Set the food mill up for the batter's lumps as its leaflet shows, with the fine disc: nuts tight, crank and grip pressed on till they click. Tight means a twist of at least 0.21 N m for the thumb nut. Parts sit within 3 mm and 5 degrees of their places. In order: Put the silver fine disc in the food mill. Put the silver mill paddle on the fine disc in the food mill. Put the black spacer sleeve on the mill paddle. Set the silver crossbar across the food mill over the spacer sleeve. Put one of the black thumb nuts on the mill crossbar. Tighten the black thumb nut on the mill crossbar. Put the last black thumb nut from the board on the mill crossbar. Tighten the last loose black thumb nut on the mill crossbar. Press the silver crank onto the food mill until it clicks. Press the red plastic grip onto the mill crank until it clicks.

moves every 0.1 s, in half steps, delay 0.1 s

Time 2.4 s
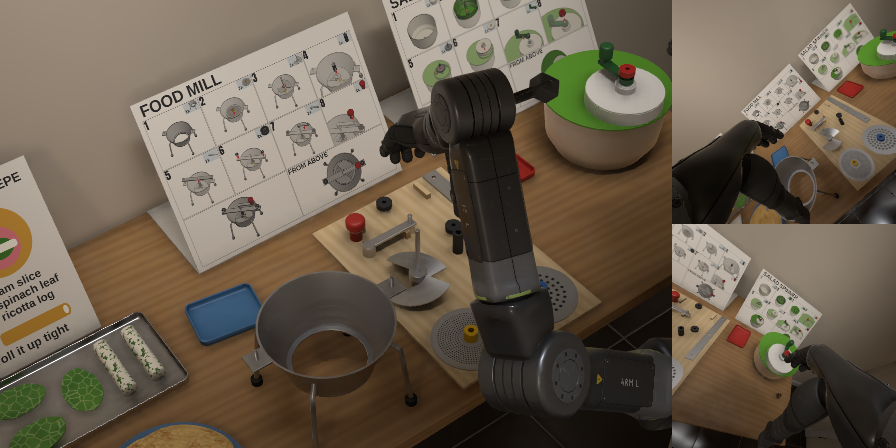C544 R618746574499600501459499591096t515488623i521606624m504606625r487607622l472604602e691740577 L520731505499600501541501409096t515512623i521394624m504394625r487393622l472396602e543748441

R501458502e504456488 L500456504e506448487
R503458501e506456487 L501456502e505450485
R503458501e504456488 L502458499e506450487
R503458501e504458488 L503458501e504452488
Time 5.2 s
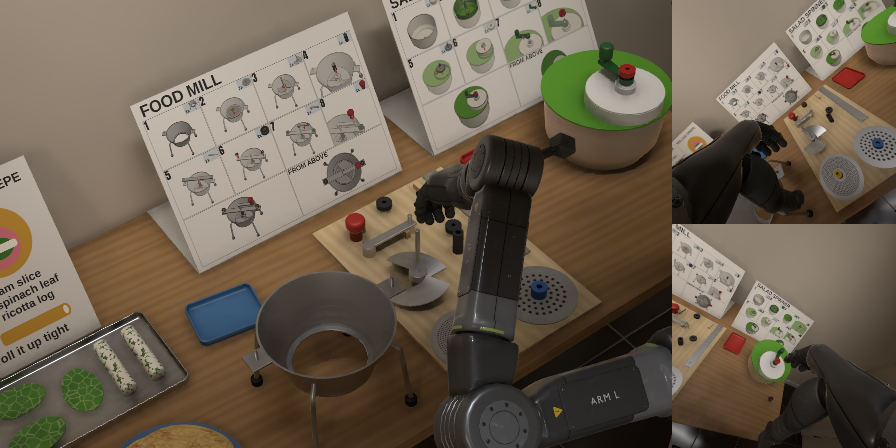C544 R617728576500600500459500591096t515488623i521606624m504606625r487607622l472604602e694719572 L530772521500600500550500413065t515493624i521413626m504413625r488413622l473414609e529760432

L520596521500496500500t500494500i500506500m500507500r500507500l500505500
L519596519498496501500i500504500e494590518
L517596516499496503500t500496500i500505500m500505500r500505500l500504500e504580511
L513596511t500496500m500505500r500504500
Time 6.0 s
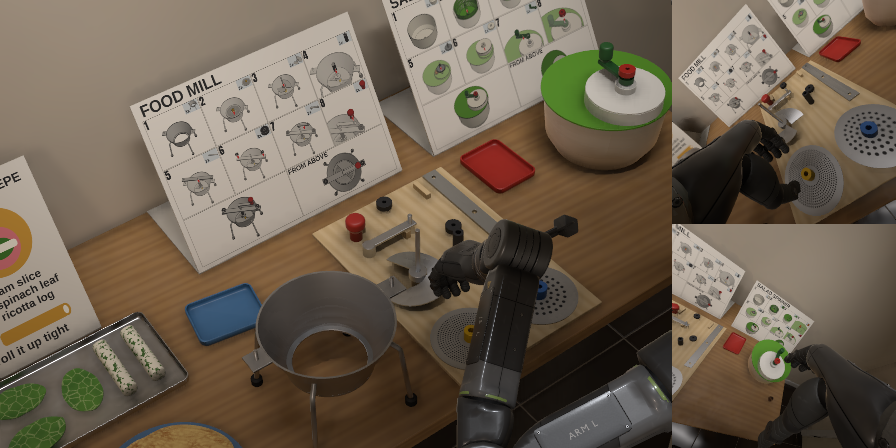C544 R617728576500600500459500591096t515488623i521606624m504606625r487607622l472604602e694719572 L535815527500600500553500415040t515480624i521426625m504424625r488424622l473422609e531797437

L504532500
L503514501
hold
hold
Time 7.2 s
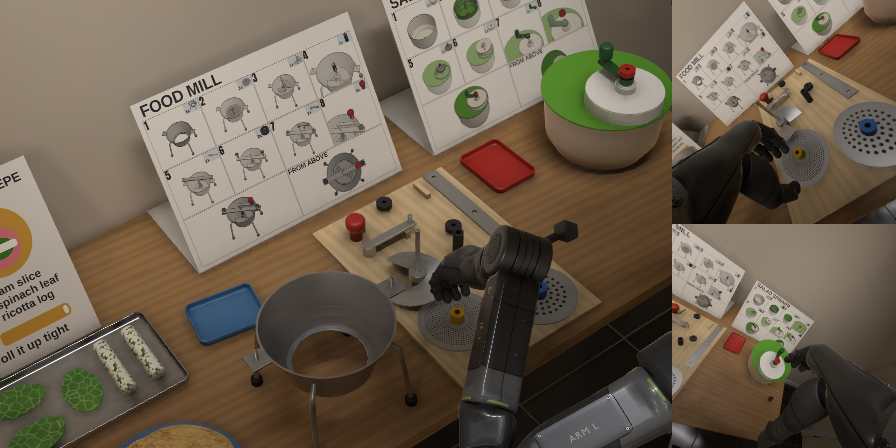C544 R617728576500600500459500591096t515488623i521606624m504606625r487607622l472604602e694719572 L535813527499600500553500415042t515482624i521425626m504424625r488424622l473422609e532799436

L500438504t500498500i500501500m500502500l500501500
L502504503t500497500i500502500l500501500
L501570502t500501500i500499500
L503600501
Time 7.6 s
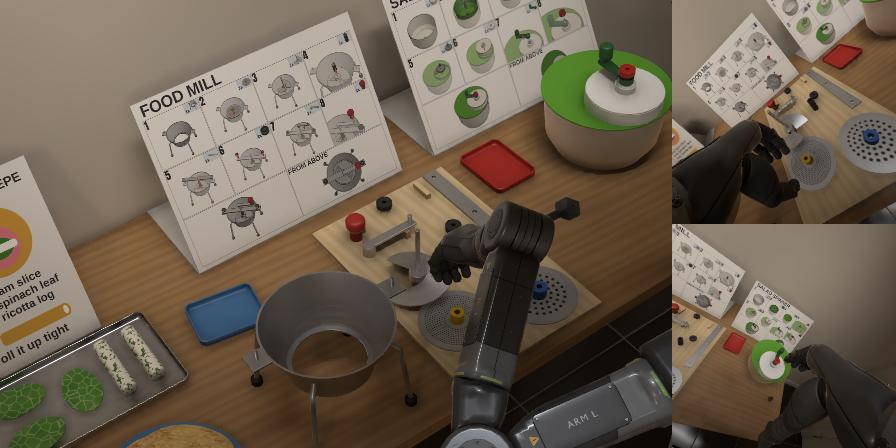C544 R617728576500600500459500591096t515488623i521606624m504606625r487607622l472604602e694718572 L535807528499600500553500415037t515479624i521428626m504427625r488426622l473424609e528789438

L502592499t500501500
L503572498
L502552499
L503538501
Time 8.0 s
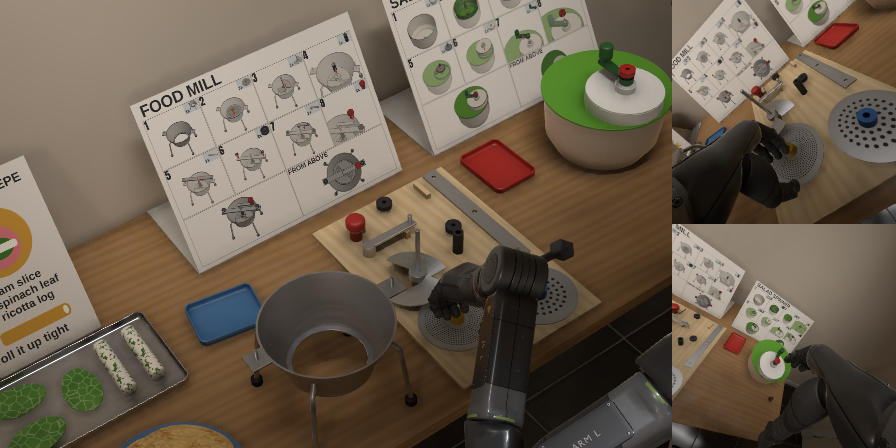C544 R617728576500600500459500591096t515488623i521606624m504606625r487607622l472604602e694719572 L535826528500600500553500415038t515480624i521426626m504427625r488426622l473424609e535805435

L503528501
L502514499
L502504499
hold
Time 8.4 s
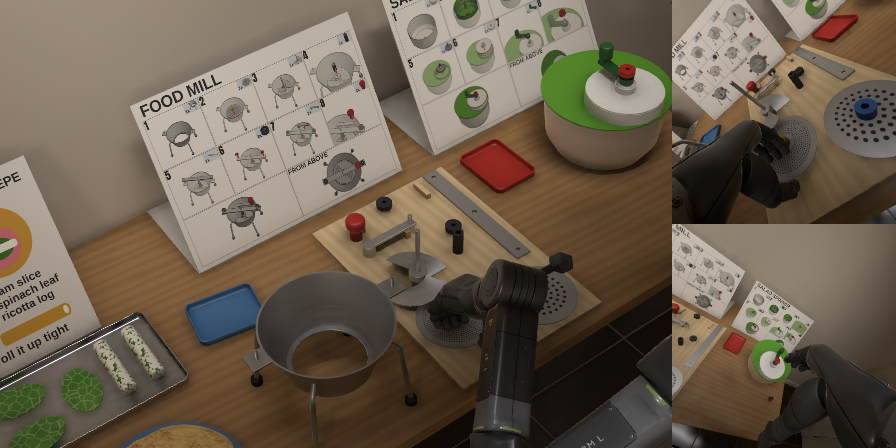C544 R617728576500600500459500591096t515488623i521606624m504606625r487607622l472604602e694719572 L535831527499600500553501415038t515480624i521427625m504427625r488426622l473424609e538808433

Lt500497500i500503500m500502500r500503500l500502500
Lt500495500i500505500m500505500r500505500l500504500
Li500506500r500505500l500504500
Lt500496500i500506500m500505500r500505500l500504500
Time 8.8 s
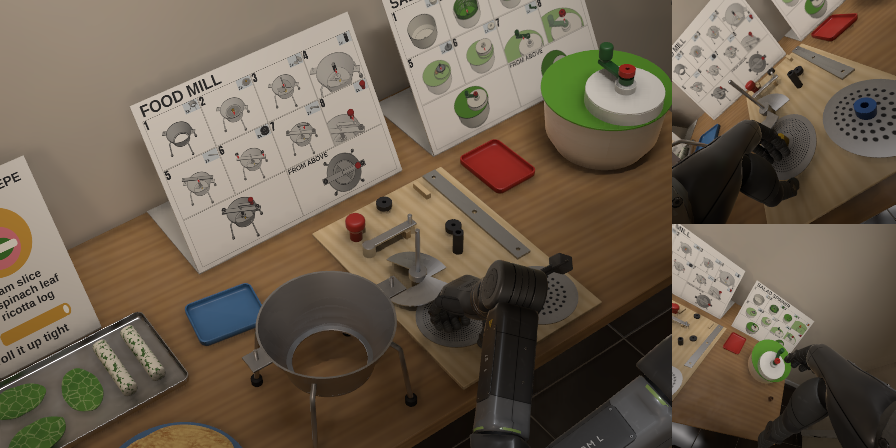C544 R617728576500600500459500591096t515488623i521606624m504606625r487607622l472604602e694719572 L535831528500600500553500415031t515477624i521431626m504430625r488429622l473427609e538808433

Lt500496500i500506500m500505500r500505500l500504500
Lt500496500i500506500m500505500r500505500l500505500
Lt500496500i500506500m500505500r500505500l500505500
Lt500496500i500506500m500505500r500505500l500505500
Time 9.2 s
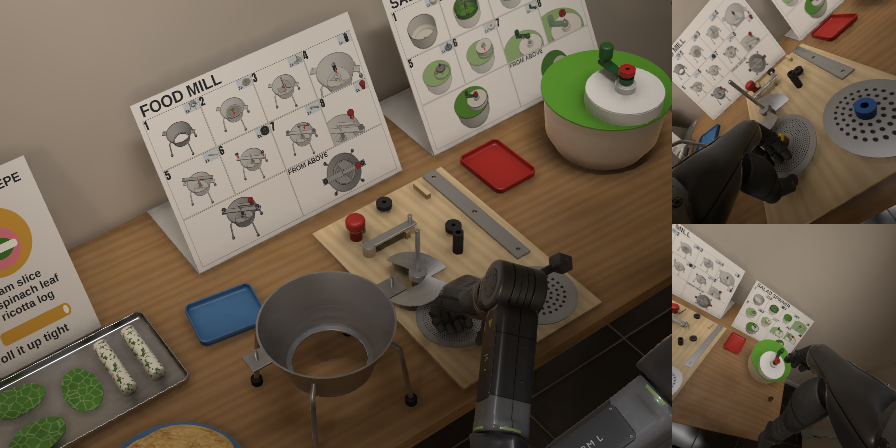C544 R617728576500600500459500591096t515488623i521606624m504606625r487607622l472604602e694719572 L535831528500600500553500415020t515472624i521438626m504436625r488435622l472432609e538808433

Lt499496500i500506500m500505500r500505500l500506500
Lt499496500i500506500m500505500r500505500l500506500
Lt500495500i500506500m500505500r500505500l500506500
Lt500495500i500505500m500505500r500505500l500506500
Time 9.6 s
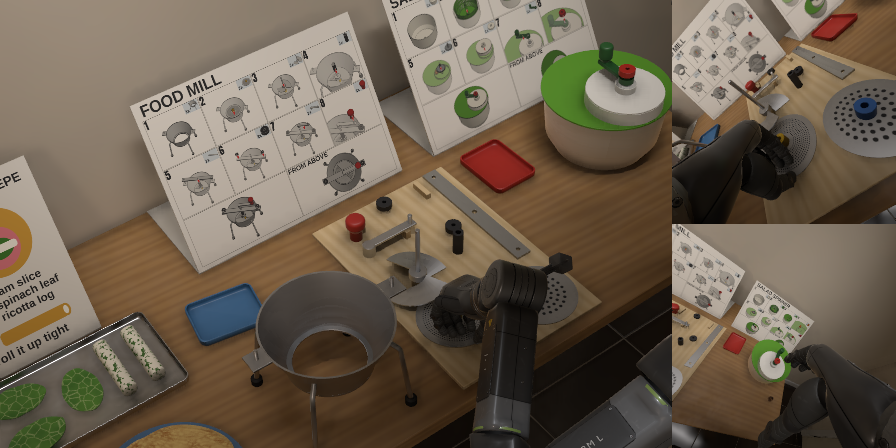C544 R617728576500600500459500591096t515488623i521606624m504606625r487607622l472604602e694719572 L535831528500600500553500415009t515467624i521445626m504442625r488442622l472439609e538808433

Lt500495500m500505500r500505500l500506500
Lt500495500m500505500r500505500l500505500
Lt500495500
Lt500495500
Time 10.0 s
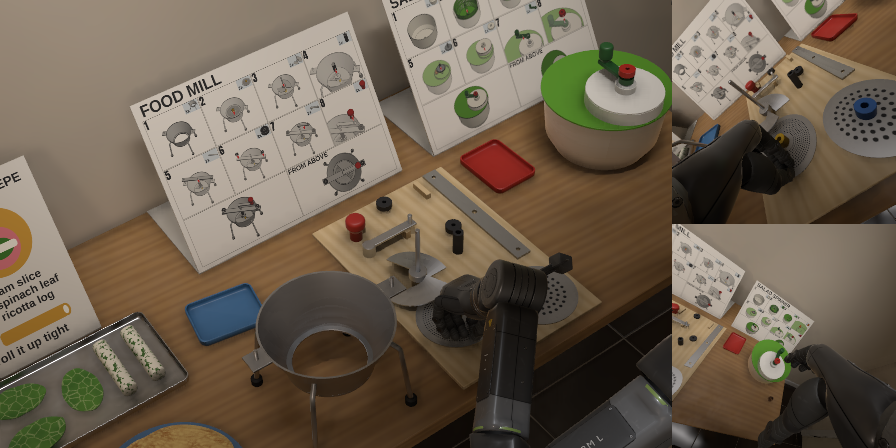C544 R617728576500600500459500591096t515488623i521606624m504606625r487607622l472604602e694719572 L535831528500600500553500415000t515462625i521449626m504449625r488448622l472446610e538808433

L503496501t500496499i500503499
L503488501t501493497i500505498m500502499
L502478499t501492497
L502464499t501490496i499506497m500503498
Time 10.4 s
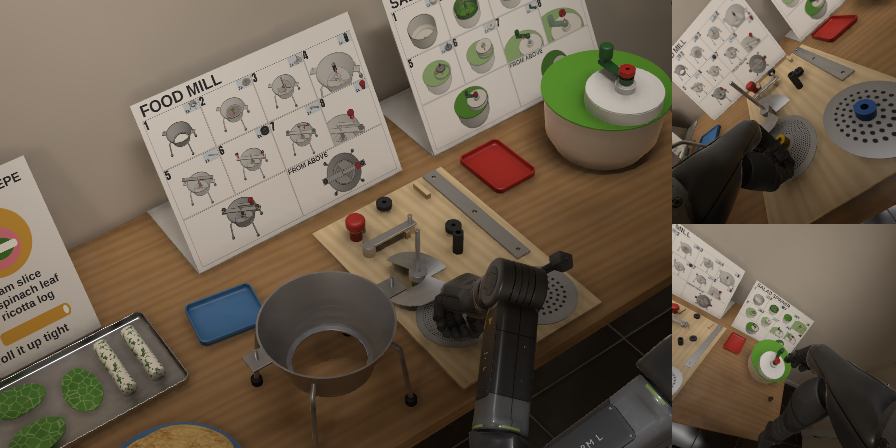C544 R617728576500600500459500591096t515488623i521606624m504606625r487607622l472604602e694719572 L535830528500600500553500415000t515459624i521449626m504450625r488449622l472447610e537808433

L503456501t501489496i499507497
L503458501
L502468499
L502482499
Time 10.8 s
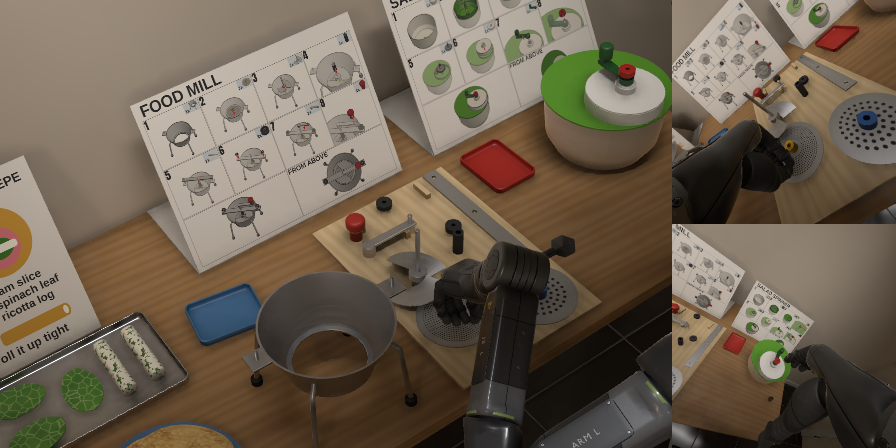C544 R617728576500600500459500591096t515488623i521606624m504606625r487607622l472604602e694719572 L535822528500600500553500415000t515457624i521449625m504451624r488449622l472447610e534804435

hold
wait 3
L503496501
L505496501
hold
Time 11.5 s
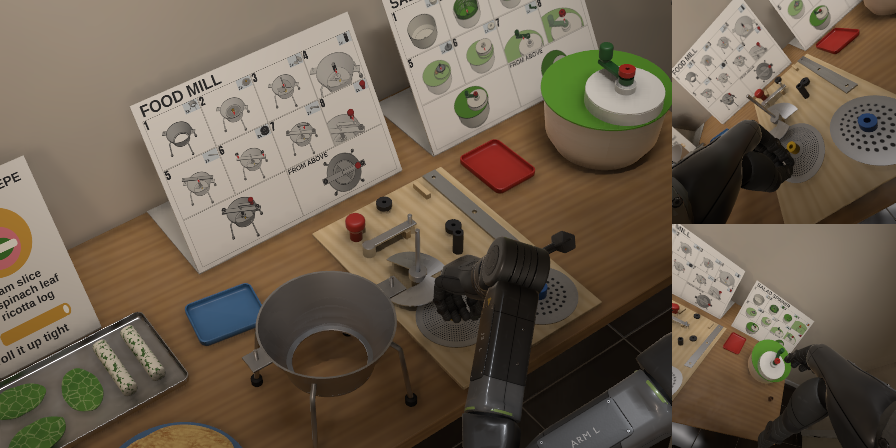C544 R617728576500600500459500591096t515488623i521606624m504606625r487607622l472604602e694719572 L535821528500600500553500415000t515457624i521449625m504451624r488449622l472447610e534803436

hold
hold
L502484499
L502468499
L503444501
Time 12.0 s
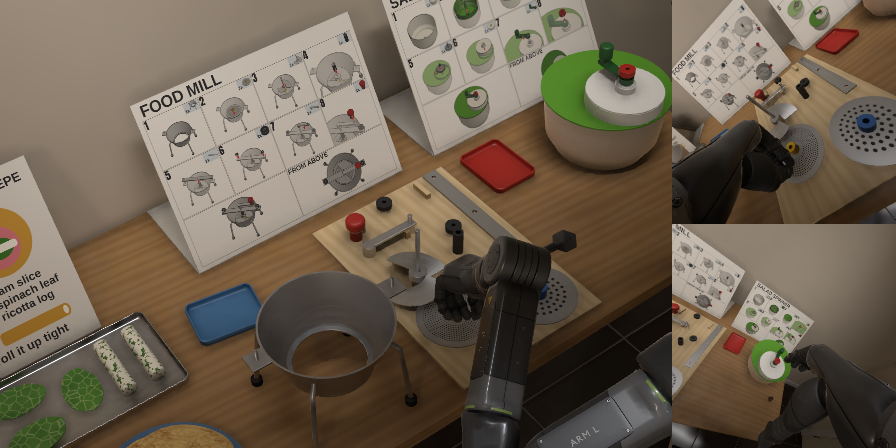C544 R617728576500600500459500591096t515488623i521606624m504606625r487607622l472604602e694719572 L535820528500600500553500415000t515457624i521449625m504451624r488449622l472447610e533802436

L503424501
L502410499t501494498i499504498m501500500r500499500l500499500e473418509
L502412499t501500500i500500499m500497501r500497500l500497500
L503438501500498500500t501509501i500492500m500489501r500493499l500491500
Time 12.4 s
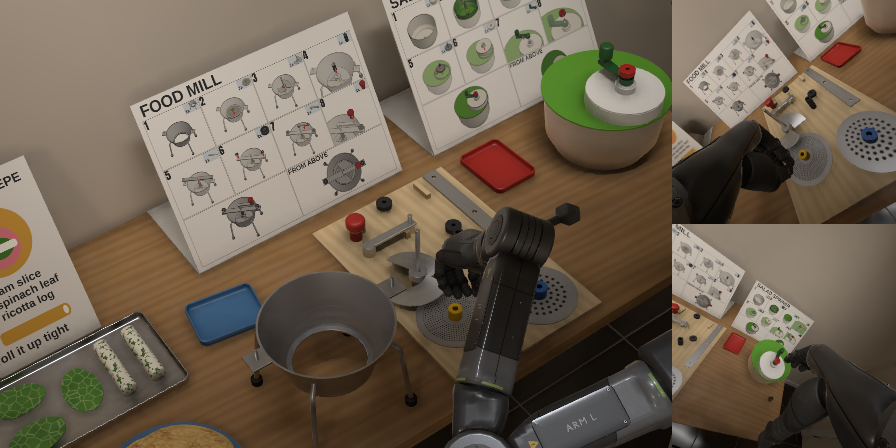C544 R617728576500600500459500591096t515488623i521606624m504606625r487607622l472604602e694719572 L535805528499600500553500415000t515457624i521449625m504451624r488449622l472447610e528790438

L503468501502496499500t500504501i500497500m500495500r500496500l500496500
L503488501t500508500i500493500m500492500r500493500l500494500
L501496502500498500500t500503500i500497500m500498500r500497501l501498500e499496503
L499498503500492500500t500508500i500492500m500493500r500492500l500493500e497514514
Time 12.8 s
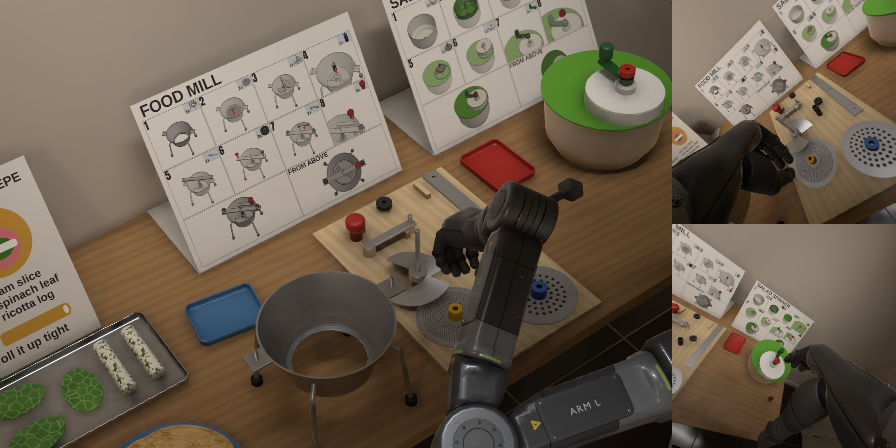C544 R617728576500600500459500591096t515488623i521606624m504606625r487607622l472604602e694719572 L535797528500600500555500416005t515463624i521443625m504443625r488443621l472440610e527778437

L500496504500484500500t500511500i500489500m500489500r500491500l500489500e494534532
L501498509500476500500t500515500i500485500m500486500r500485500l500488500
L497498511500468500500m500489500r500489500l501489500
L498498513500464500500t500507500r500493500e491524559
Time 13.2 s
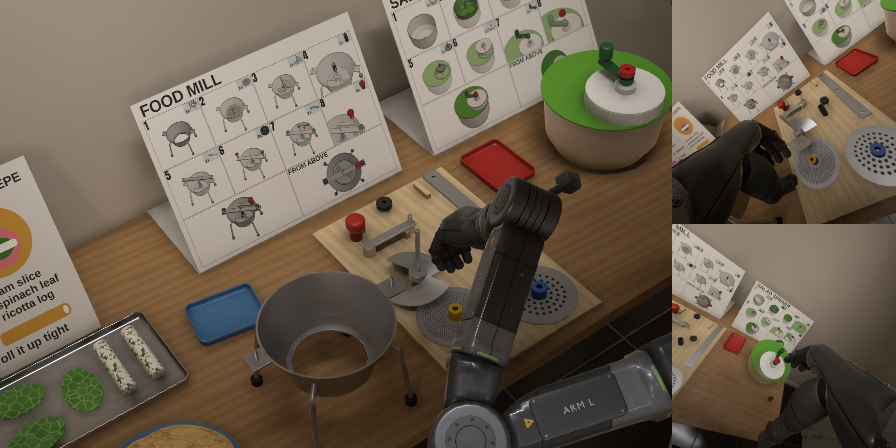C544 R617728576500600500459500591096t515488623i521606624m504606625r487607622l472604602e694718572 L534796529500600500564500423029t515475624i521431625m504431625r488431622l472429610e525783443

L497496514498462501500e491514559
L496496512498464501500e493504551
L499496510501464502500e494492541
L500498507501464502500e492468526
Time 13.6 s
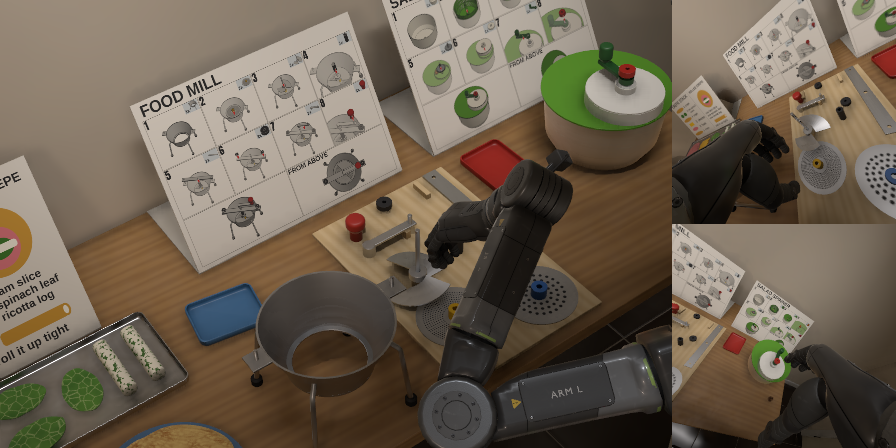C544 R617728576500600500459500591096t515488623i521606624m504606625r487607622l472604602e694718572 L533796532500600500582500443042t515482624i521425625m504425625r488425622l473423610e524786455

L498498508500466500500e492444514
L498498508500464500500e493432511
L498498508500464500500e497434518
L498502508500464500500e499438517
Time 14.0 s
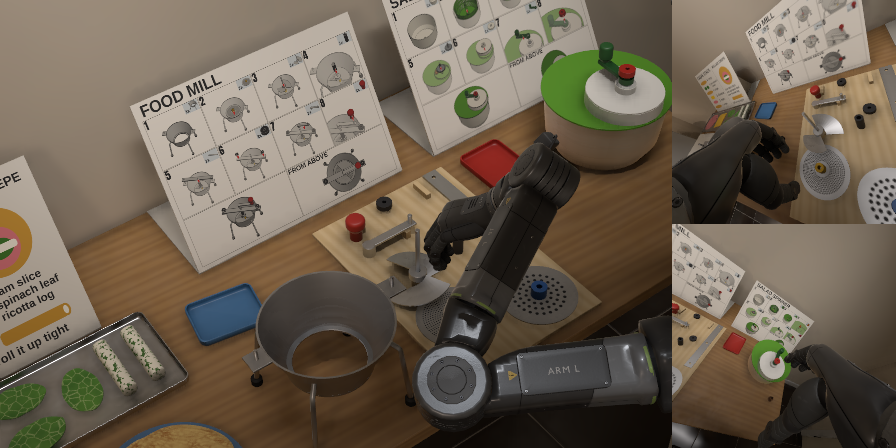C544 R617728576500600500459500591096t515488623i521606624m504606625r487607622l472604602e694719572 L532797534500600500595500467042t515482624i521425625m504425625r488425622l473423610e522776460

L498506508500464500500e501438518
L498510508500464500500e504446526
L497518507500464500500e505458527
L496548509500464500500e504472530
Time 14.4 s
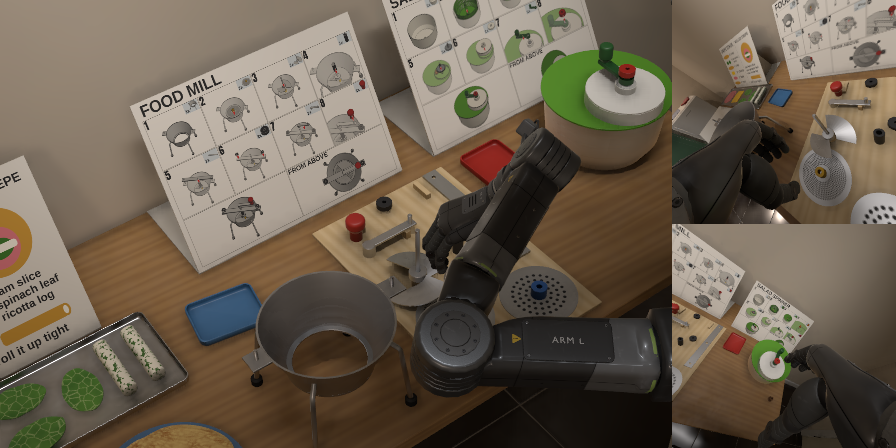C544 R617728576500600500459500591096t515488623i521606624m504606625r487607622l472604602e694719572 L531798536500600500600500494042t515482624i521425625m504425625r488425622l473423610e522763465

L497572511500466500500e505480535
L498582508498470501500e502492531
L497574507500476500500e502510531
L499556503500486500500e501514521
